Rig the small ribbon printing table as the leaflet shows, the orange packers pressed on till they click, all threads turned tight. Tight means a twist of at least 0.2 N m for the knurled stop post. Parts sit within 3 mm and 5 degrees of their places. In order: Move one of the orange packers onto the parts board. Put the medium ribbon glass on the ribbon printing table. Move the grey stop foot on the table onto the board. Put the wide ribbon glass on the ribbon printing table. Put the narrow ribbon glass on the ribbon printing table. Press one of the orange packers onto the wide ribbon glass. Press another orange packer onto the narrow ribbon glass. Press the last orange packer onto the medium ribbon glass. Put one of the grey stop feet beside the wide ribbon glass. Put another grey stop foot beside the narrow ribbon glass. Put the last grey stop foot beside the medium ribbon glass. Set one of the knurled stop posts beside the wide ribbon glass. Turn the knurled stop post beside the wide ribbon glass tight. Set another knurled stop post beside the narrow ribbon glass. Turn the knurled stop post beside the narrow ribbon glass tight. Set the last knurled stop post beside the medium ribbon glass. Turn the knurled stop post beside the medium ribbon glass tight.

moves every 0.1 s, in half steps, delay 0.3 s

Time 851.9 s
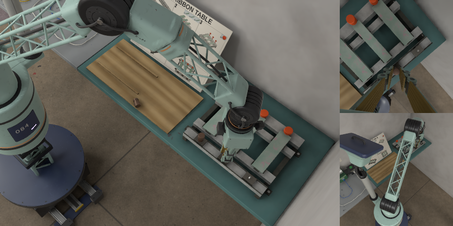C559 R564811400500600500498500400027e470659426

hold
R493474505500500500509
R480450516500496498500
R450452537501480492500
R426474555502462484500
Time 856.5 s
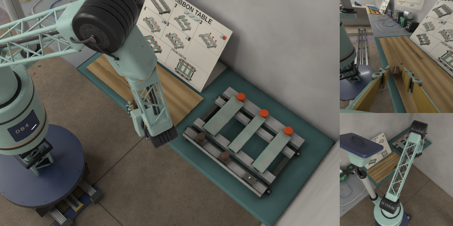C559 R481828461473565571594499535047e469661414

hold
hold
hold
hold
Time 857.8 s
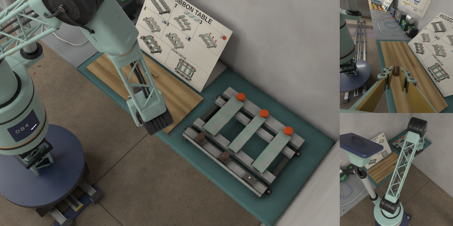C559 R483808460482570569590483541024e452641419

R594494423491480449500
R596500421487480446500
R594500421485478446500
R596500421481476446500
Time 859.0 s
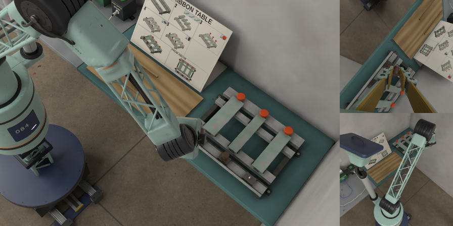C559 R539798414531579552502445583024e445641406

R596502423467478463500
R592502427469482465500
R583506430471486469500
R572518439474488473500
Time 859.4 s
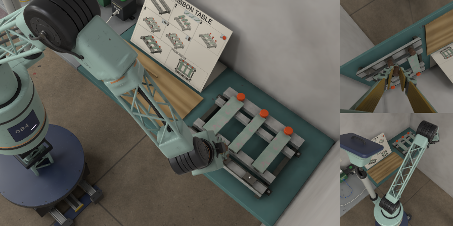C559 R559798397544579543470467590024e450647401

R559530452480490480500
R537542471487496487500
R513546489493498493500
R502532500
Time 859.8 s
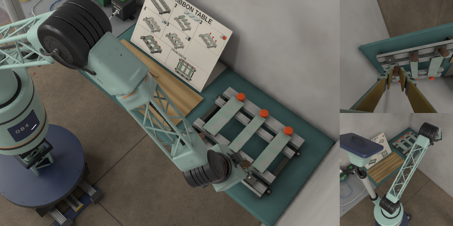C559 R577799382553577535452493588024e455656396

R498514502
hold
hold
hold
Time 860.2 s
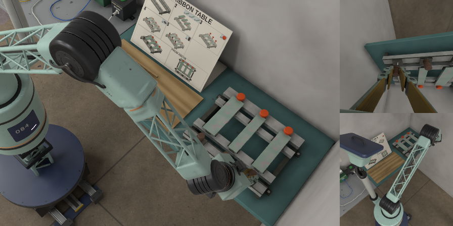C559 R581807378557576533449501586024e459662394

R502504500
R502508502502500500500
R502510502
R502510502502500500500
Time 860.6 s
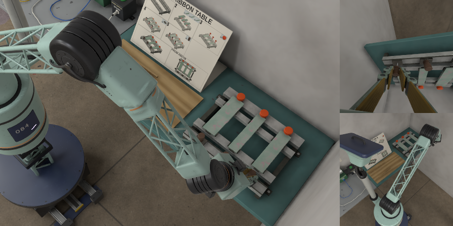C559 R581807378556576532449501586024e460662394

R500508500
R500508500
R500508500
R500510500
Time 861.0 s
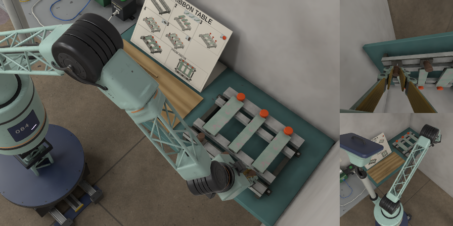C559 R582809379556576533449500586024e461663394

R500514500
R498508500
R498506500
R498504498500500502500
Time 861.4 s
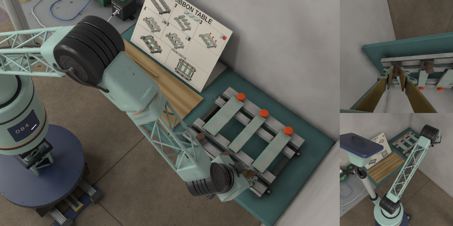C559 R582811379556576533449500586024e461665393

hold
hold
R500500500500500500500
hold
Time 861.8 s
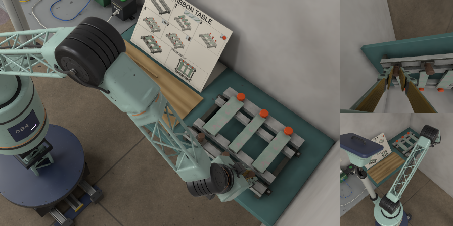C559 R582812379556576533449500586024e462665393

hold
hold
R500500498500500500510
R500500498500500500505
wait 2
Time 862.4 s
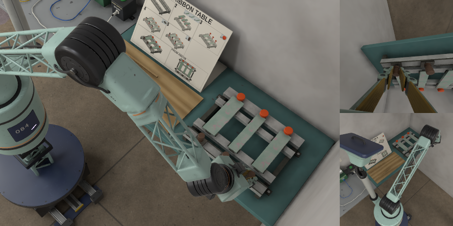C559 R582812379556576533449500586024e462665393

hold
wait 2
R490508495
R483516490500502502500
R485514490
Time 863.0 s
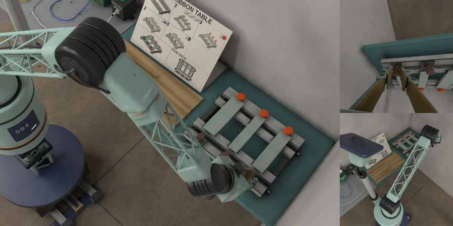C559 R582812379556576533449500586029e462665393

R492506497500500500500
hold
hold
hold
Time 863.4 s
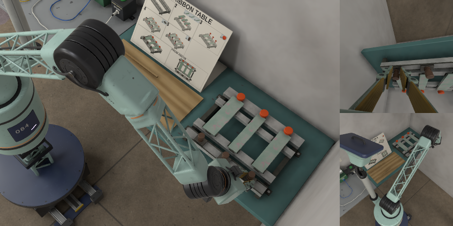C559 R579815377556576533450500587029e461665392

hold
hold
R502500502
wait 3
R503500494
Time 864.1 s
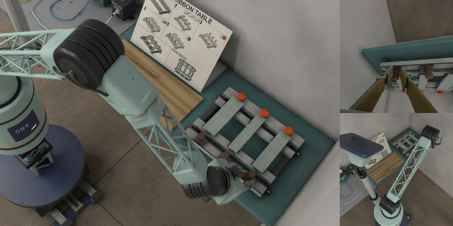C559 R579815377556576533450500586029e461665392

R509500491
R524500500
R541500514
R550500521
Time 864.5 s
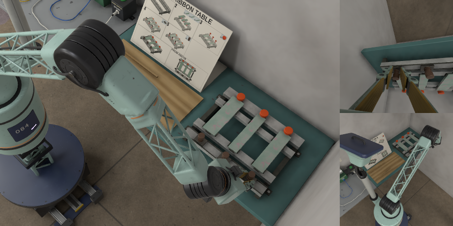C559 R580815377556576533450500586030e461666392

R544500520
R524498522
R500498520
R475498506
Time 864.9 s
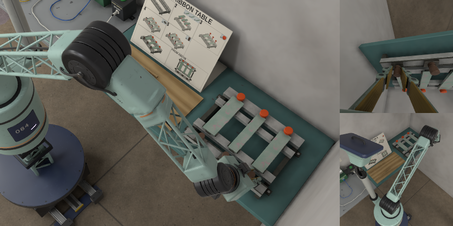C559 R587815381555576534449499586030e465669393

R461500486
R452500477
R454500477
R476500478
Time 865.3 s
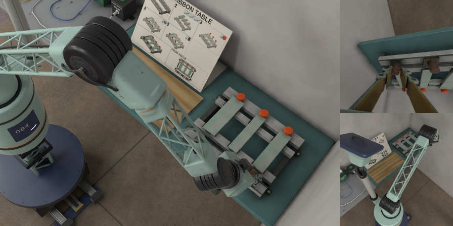C559 R586815383556576532450500587030e465667396

R500500478
R527500495
R541502514
R550502521
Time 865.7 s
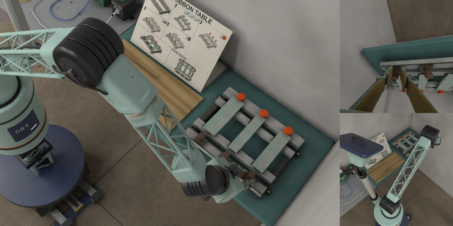C559 R579814378557576532450500587029e461665392

R546500521
R524498522
R500498520
R473498505
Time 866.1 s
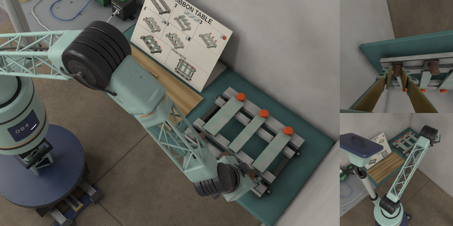C559 R587815381555576534449499586031e465669393

R461500486
R452500477
R454500477
R476500478
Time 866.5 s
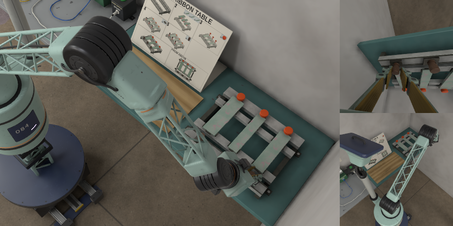C559 R586814383556576532450501587031e465667396

R502500480
R527502495
R539502514
R550502521
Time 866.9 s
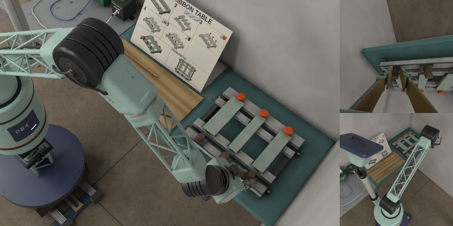C559 R579814377557576532450500587029e461665392

R546502523
R524500522
R500500520
R475498506
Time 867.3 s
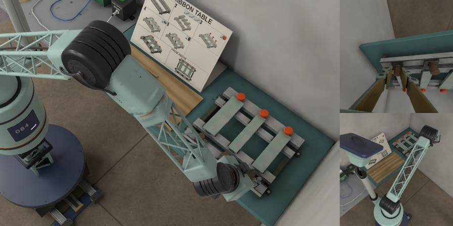C559 R587815381555576534449499586030e465669394

R461498486
R450498477
R454500477
R476502478
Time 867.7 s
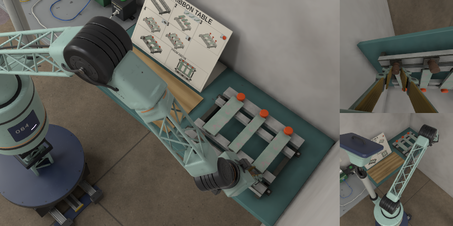C559 R586815383556576532450500587031e465667396

R500502480
R527500495
R541500514
R550500521
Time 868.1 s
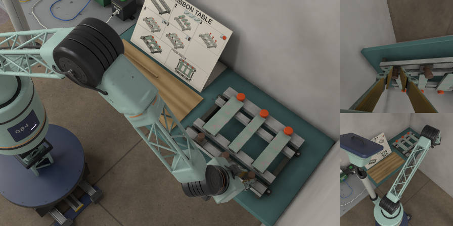C559 R579814378557576532450500587029e461665392

R546500521
R524500522
R500500520
R473498505
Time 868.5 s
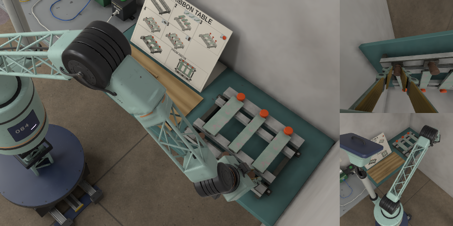C559 R587815381555576534449499586031e465669393

R461498486
R452498477
R454500477
R476500478
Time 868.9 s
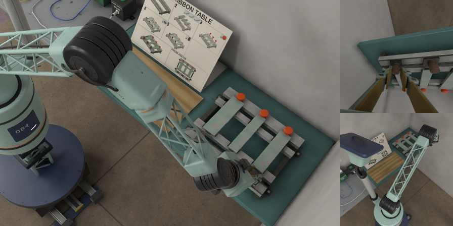C559 R586815383556576532450500587031e465667396

R502500480
R527502495
R541502514
R550502521
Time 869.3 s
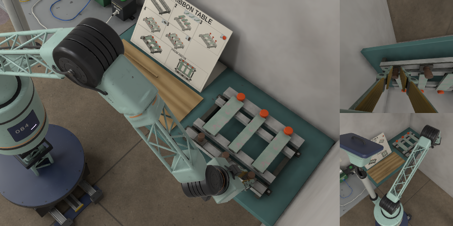C559 R579814377557576533450500587029e461665392

R546502523
R526500523
R506500523
R477500506
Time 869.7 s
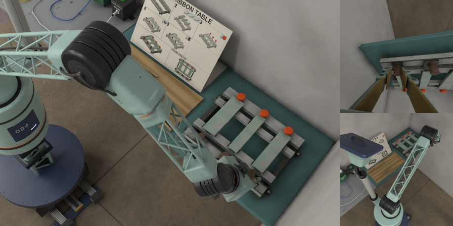C559 R586815381555577534449499586031e465669393

R461498486
R450500477
R446500477
R465500487
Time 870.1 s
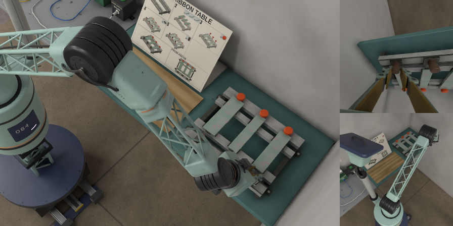C559 R587814383556576533450500586031e465668396

hold
R490500501
hold
R496500504
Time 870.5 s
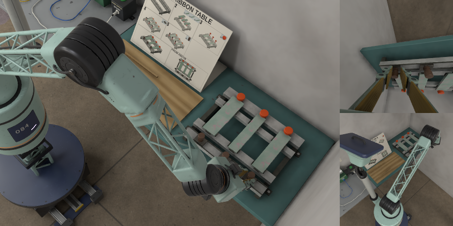C559 R579814379557576532450500587031e461665393

R503500494
R512500485
R527500495
R539502514
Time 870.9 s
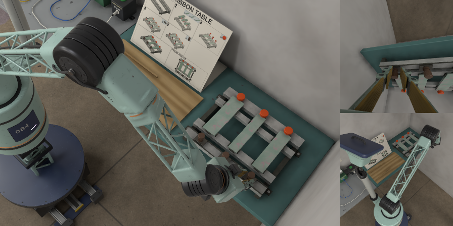C559 R579814378557576532450500587030e461665392

R552502523
R548502523
R530500523
R506502525
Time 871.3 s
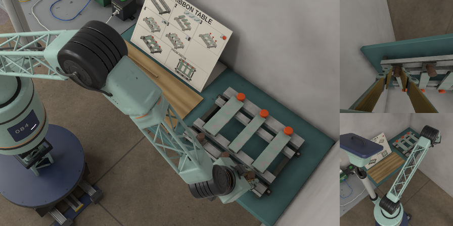C559 R584814379556576534449499586030e463667392

R477500506
R459498486
R448500477
R452500477
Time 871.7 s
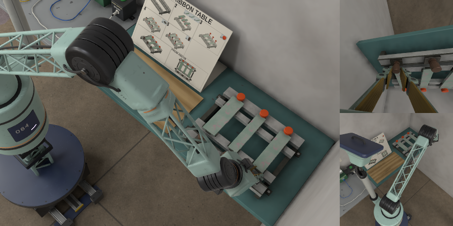C559 R588815384556576533450500586031e466669396

R476502478
R500500478
R523500494
R539500514
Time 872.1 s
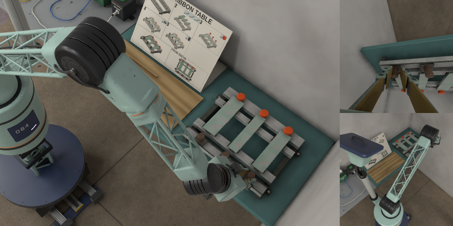C559 R580815379557576532450500587030e462665393

R550500521
R550502521
R539500514
hold
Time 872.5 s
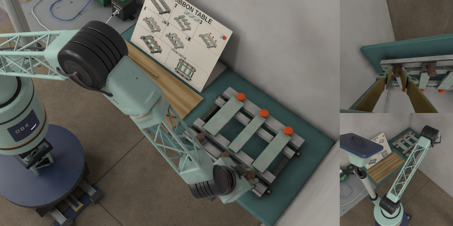C559 R584814379554577534448498586029e463668392

hold
hold
R494496497496494502513
R484494500490486503500
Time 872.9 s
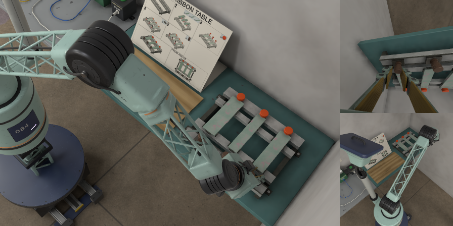C559 R589814382555577534449499586031e466670395

R484494500485478507500
R490496501481470510500
R496500502479466514500
R496498502476464516500
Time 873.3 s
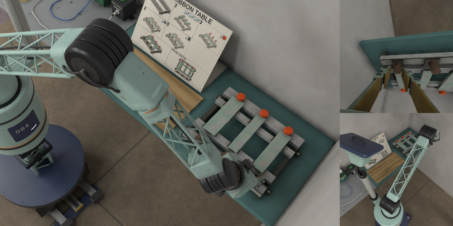C559 R587814382552579533444502583044e466669395

R496498502474462516500
R496500500472460517500
R496500498472460517500
R498500498472460517500
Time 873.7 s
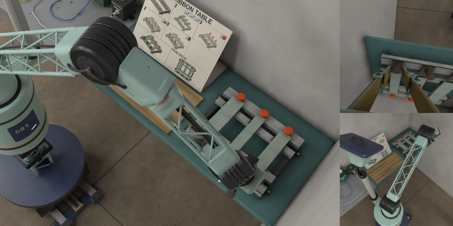C559 R586813382536588531424508565044e468670398

R498500498472462515500
R500498500472462515500
R500498500472460517500
R502498498472460517500
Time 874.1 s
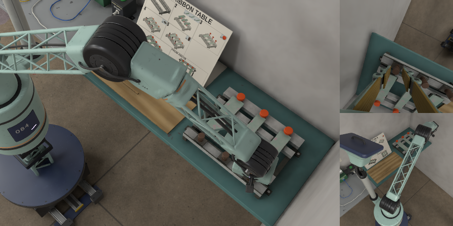C559 R585813382518596522408509538044e474674403

R500498498475466514500
R500496498481476510500
R500498496487486507500
hold
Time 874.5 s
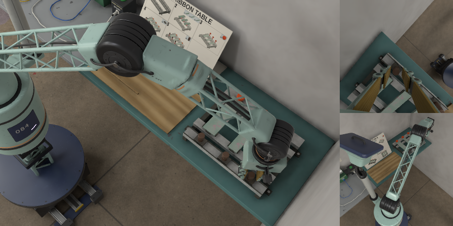C559 R585812381504600507400503509044e480679411

hold
hold
R502500502500502500467
R500500502500510500500
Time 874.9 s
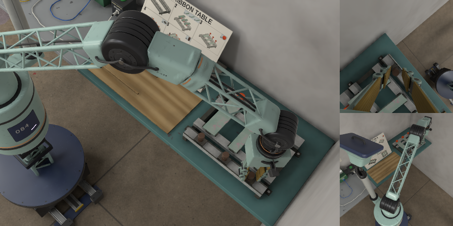C559 R585812381499600500400499500044e482681415

R500500500500536500500
R500498500500566500500
R500500500500580500500
R498500500500582500500
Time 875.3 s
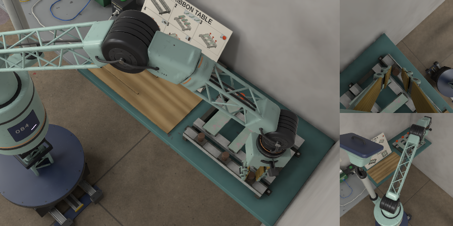C559 R585812381499600500400499506033e482681415

R498500500500582500500
R498500500500584502500
R498500500500584502500
R500500500500582502500
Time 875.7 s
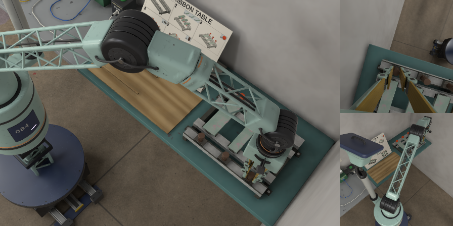C559 R585812381500600500420500560024e482681415

R500500500500582500500
R502500500500582500500
R500500498500576500500
R500500498500556500500
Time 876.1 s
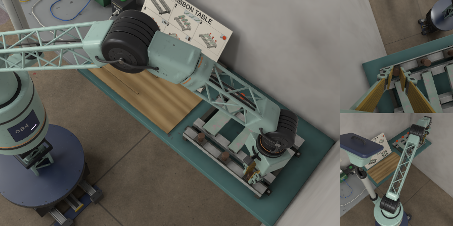C559 R585812381500600499469500595024e482681415

R500500498500536500500
R500500498500520500500
R500500498498512498500
hold
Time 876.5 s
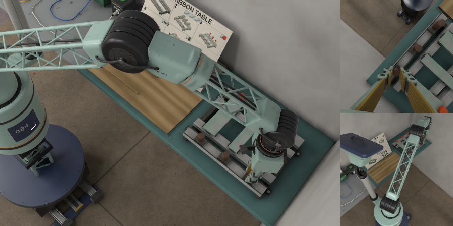C559 R585812381499600500516500599024e483681415

hold
R500500500500500500500
hold
hold
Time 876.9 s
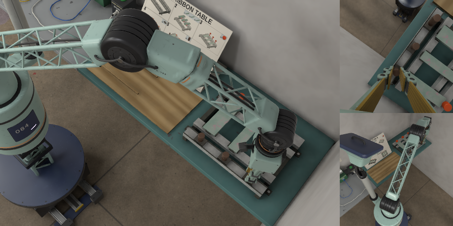C559 R585812381500600500524500597024e482680415

hold
hold
R500500500
hold
hold
hold
R500500500500500500514
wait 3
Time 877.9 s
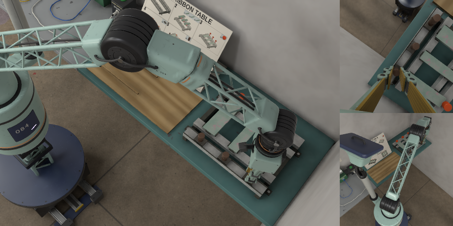C559 R585812381500600500524500597024e482680415

hold
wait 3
R500474498500500502532
R500444498
R492422503
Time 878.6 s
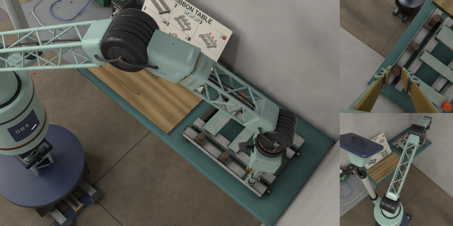C559 R585812381500600500524500597038e482680415

R477418508
R450424517
R423434527
R406446533
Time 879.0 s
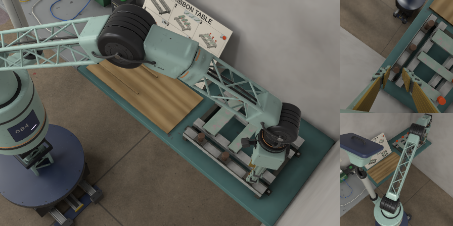C559 R584802381500600500524500597052e480676416

R404452535
R419464528
R442474520
R471490509
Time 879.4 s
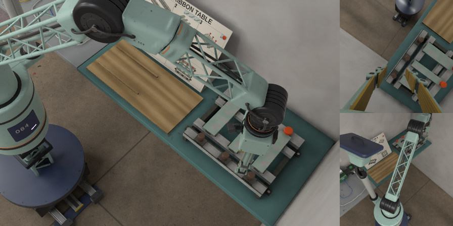C559 R570788387501600499524500597070e466656421

R490496503
hold
hold
hold
